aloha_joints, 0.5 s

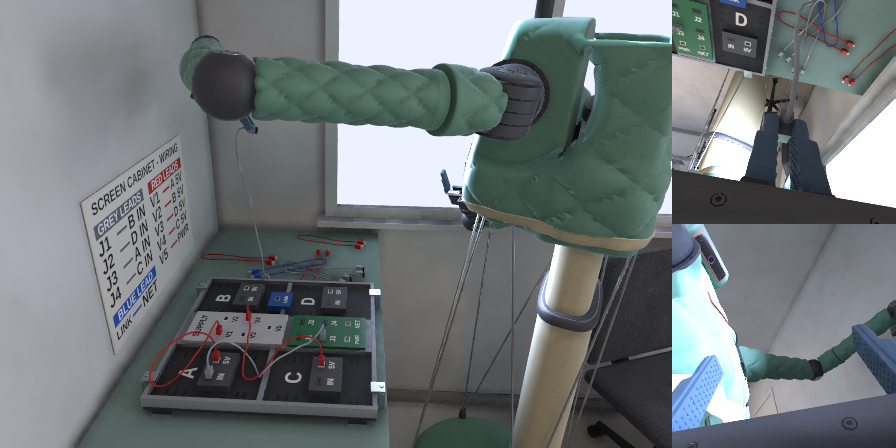R joints -45 29 -11 131 -8 77 58, 244 -188 1178, 20 47 86, 98 -15 -14, 110. L joints 98 48 -95 97 -58 98 -104, 736 233 1361, -41 -20 -89, 44 -90 0, 11. Torso joints 936. Base. Camera -108 1272 1664, 44 -80 -41, -88 -48 1
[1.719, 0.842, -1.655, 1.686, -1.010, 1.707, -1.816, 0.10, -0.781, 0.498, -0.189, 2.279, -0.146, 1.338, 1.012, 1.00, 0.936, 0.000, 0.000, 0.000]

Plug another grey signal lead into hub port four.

[1.796, 0.832, -1.610, 1.665, -0.969, 1.785, -1.780, 0.00, -0.780, 0.497, -0.189, 2.278, -0.146, 1.338, 1.012, 1.00, 0.936, 0.000, 0.000, 0.000]
